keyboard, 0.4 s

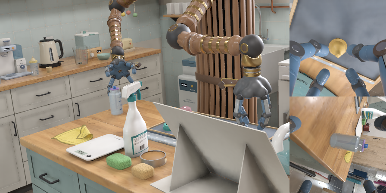R -167 524 2239, 10 42 -90, -67 -64 -37, 169, tips 0 -95 179, 95 0 179, 0 94 179, -95 0 179. L 347 542 1503, 0 100 1, -47 -1 88, 52, tips 0 36 179, 35 0 179, 0 -36 179, -36 0 179. Camera 632, -2 26 96, 100 9 0

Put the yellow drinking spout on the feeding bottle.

R> a1 w1 L> a1 f2 w1 x1 thumb 0 -1 0 middle 0 1 0 ring 2 0 0
